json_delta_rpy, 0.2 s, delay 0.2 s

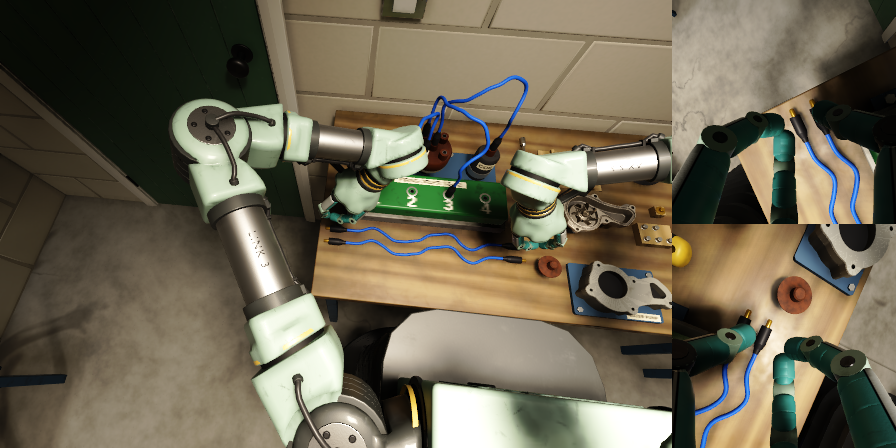R 390 -156 126, -9 -47 -88, -100 3 8, 18, tips 0 -34 147, 8 4 147, -7 4 147. L 407 273 127, -10 46 -88, 99 3 -10, 17, tips 0 33 146, 8 -4 147, -7 -4 147. Base. Camera 111 225 796, 38 5 -93, 11 -99 -1

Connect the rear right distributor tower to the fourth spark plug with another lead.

{"right": {"position": {"x": -2.9, "y": 3.7, "z": -20.0}, "rotation": {"roll": -1.9, "pitch": 0.3, "yaw": 0.5}}, "left": {"position": {"x": -5.6, "y": -6.7, "z": -20.7}, "rotation": {"roll": 2.3, "pitch": 0.2, "yaw": -0.5}}}
